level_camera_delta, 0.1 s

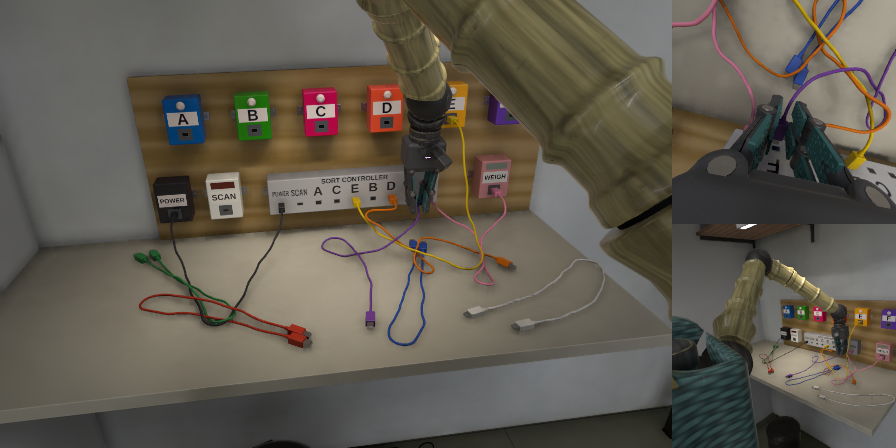R 168 428 974, -2 99 14, -99 0 -13, 16. Base. Camera 527, -1 44 90, 100 3 0

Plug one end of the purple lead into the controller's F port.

R499498498500500500484 B500500500
